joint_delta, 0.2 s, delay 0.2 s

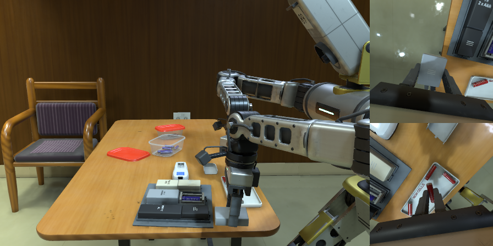R joints 99 40 -100 127 -87 82 133, 327 -115 51, 0 0 -100, -73 -69 0, 13. L joints 100 46 -100 116 90 -81 60, 408 159 64, 10 -2 -99, -17 -99 0, 53. Torso joints 229. Base. Camera 593 825 438, -11 -97 -23, -99 12 0

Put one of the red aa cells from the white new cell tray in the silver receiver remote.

R496387536299536533158495 L500500500500500500500490 B500500500
